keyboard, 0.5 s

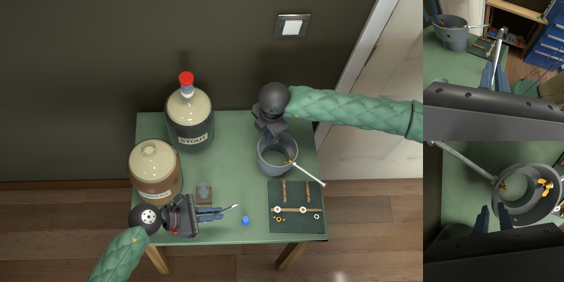R 170 1180 612, 0 100 0, 59 0 -81, 20. L 16 1152 343, 92 34 18, 19 0 -98, 8. Base. Camera 1297, 0 90 44, 100 0 0

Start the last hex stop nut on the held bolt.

R> d36 r35 s55 q15 L> x8
